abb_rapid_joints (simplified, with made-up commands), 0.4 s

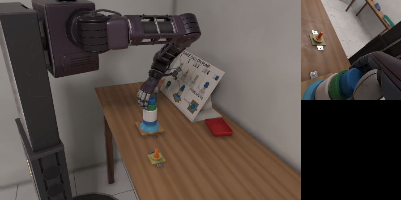R joints 92 12 -131 93 123 -73 -136, 351 -57 136, 0 0 -100, -94 -34 0, 66, tips 13 0 105, 18 79 105, 3 78 106, -10 79 102, -23 77 91. Torso joints 781. Base. Camera -197 -795 637, 53 71 -47, 81 -58 3
MoveAbsJ [92.0,11.6,-130.8,93.5,122.9,-72.6,-135.5], v10, fine, tool0;
g_MoveTo 66.3;
Set_thumb [12.6,-0.4,104.7];
Set_index [17.7,78.6,105.5];
Set_middle [3.3,78.5,105.7];
Set_ring [-10.2,79.0,102.4];
Set_little [-22.9,77.5,90.8];
Set_torso [781.5];
Set_base [0.0,0.0,0.0];

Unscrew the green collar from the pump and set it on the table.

MoveAbsJ [87.7,29.8,-124.6,99.8,126.3,-52.7,-99.8], v200, fine, tool0;
g_MoveTo 66.2;
Set_thumb [12.8,-0.2,104.7];
Set_index [17.6,79.0,105.4];
Set_middle [3.4,79.5,105.4];
Set_ring [-10.2,79.2,102.3];
Set_little [-23.6,80.3,89.5];
Set_torso [782.3];
